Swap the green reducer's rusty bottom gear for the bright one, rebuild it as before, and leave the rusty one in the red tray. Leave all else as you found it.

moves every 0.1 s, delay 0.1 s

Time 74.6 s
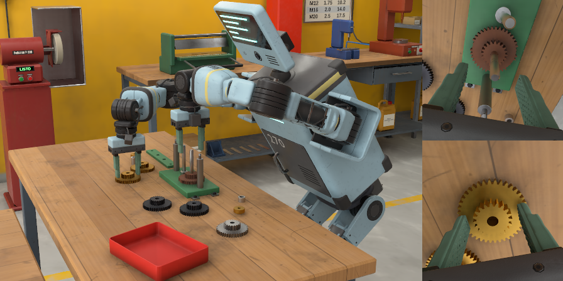C516 R430662706500600500410500456058e460608777 L481637687500600499591500542058e536584632

R501499500 L500535500
R501490500 L500527500
R500478500 L500521500
R500464500 L500515500
R501453501e505474498 L500509500500500500460
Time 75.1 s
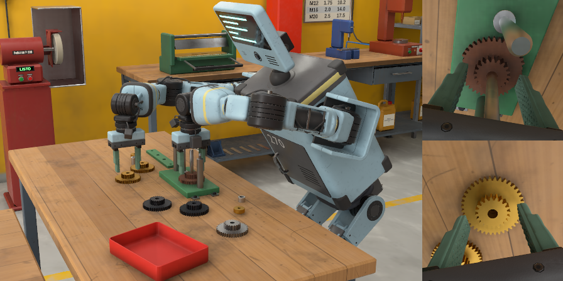C516 R430656706500600500410500456058e460606777 L482653687500600500591500542058e533592630

R502448503 L500504500500500500460
R504449508 L500501500500500500460
R509459522 L500500500500500500460
R514472537 L500500500500500500490
R517485547 L500500500500500500490
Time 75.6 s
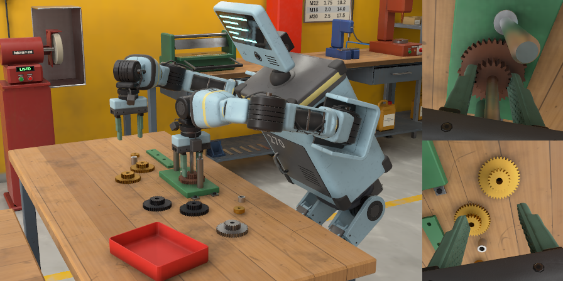C516 R433631713500600500410500457058e462593780 L482655687500600500591500542038e533593630

R519494550 L500499500500500500490
R520498550 L500492500
R520499549e505502551 L500483500
R519498546e508501547 L500471500
R516498540 L500463500
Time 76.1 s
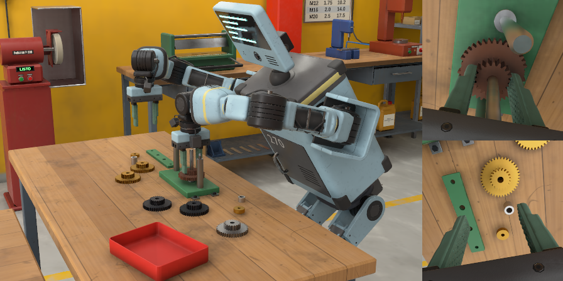C516 R443627739499600500410499457058e463592809 L481650687500600500591500542038e534592630

R513499532 L500456500
R510500525 L500456500
R507500518 L500461501e505480507
R504500511 L500469501
R502500505 L500479500
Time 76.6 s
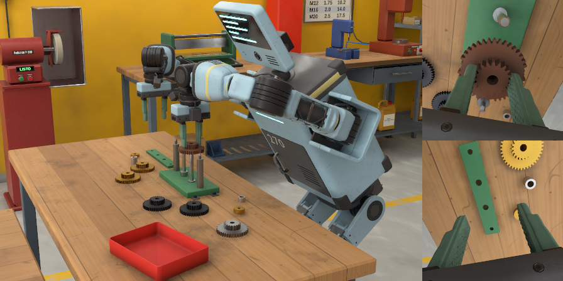C516 R449627753499600500410499457058e467594825 L482629687500600500591500542038e536582633

L500487499
L500493500
hold
hold
L500499500
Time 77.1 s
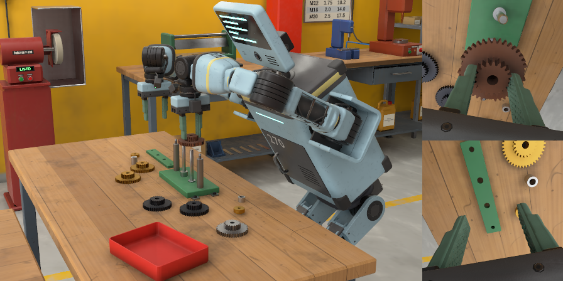C516 R450627754500600500410500457058e467594826 L482624687500600500591500542038e537579634

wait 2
B504501500
B516504500
B531507500
B541509500
B541510500
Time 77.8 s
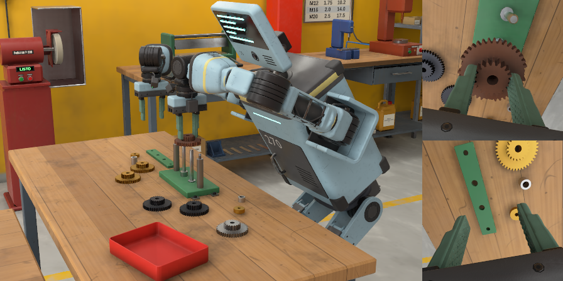C516 R445626751499600500410499457058e462594822 L477624683499600499591501542038e531579630

B531508500
B515504500
hold
hold
R501499501
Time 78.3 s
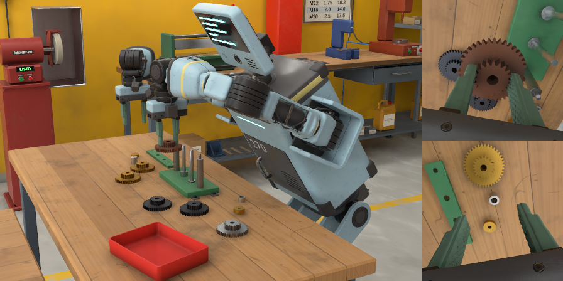C516 R433627741500600500410500457058e451594812 L465625673500600500591500542038e520579621

hold
hold
hold
hold
L501498490
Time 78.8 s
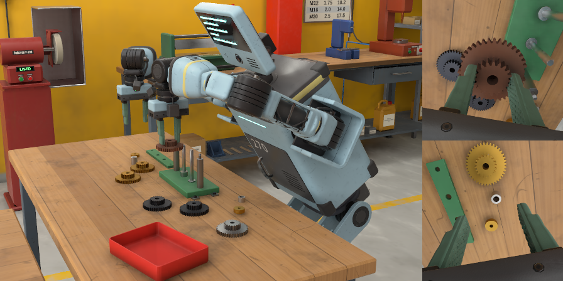C516 R434627741500600500410500457058e452594813 L466625674500600500591500542038e521579621

L500498478
L501498465
L501499455
L501500449
L501501448
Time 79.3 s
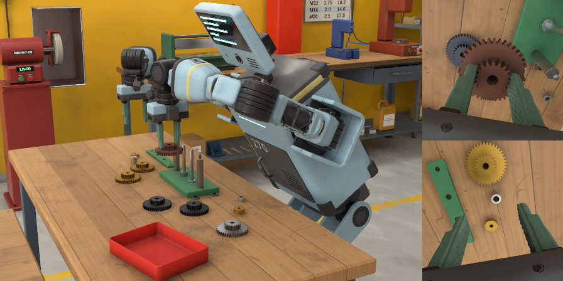C516 R434627741500600500410500457058e452594813 L466624660500600500591500542038e526582613

L501502448e520505481
L502504449
L502506449
L501509448
L501510449
